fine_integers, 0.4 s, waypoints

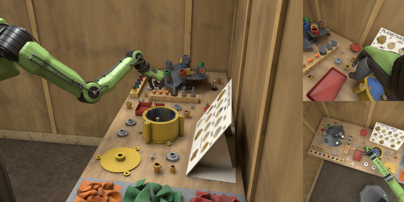R 666 -365 185, 23 18 -96, 58 -82 -2, 11, tips 15 29 125, 15 65 125, 6 44 74, -10 40 66. Base. Camera -463 -1183 782, 72 54 -44, 59 -80 -2
66581,-36460,18450,-28700,-9044,-4134,1064,1478,2899,12452,1530,6540,12544,624,4385,7447,-986,3982,6557,0,0,0

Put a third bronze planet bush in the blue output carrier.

66648,-36404,18445,-28729,-9037,-4120,1066,1493,2915,12457,1524,6447,12536,618,4394,7468,-989,4002,6497,3763,365,2010
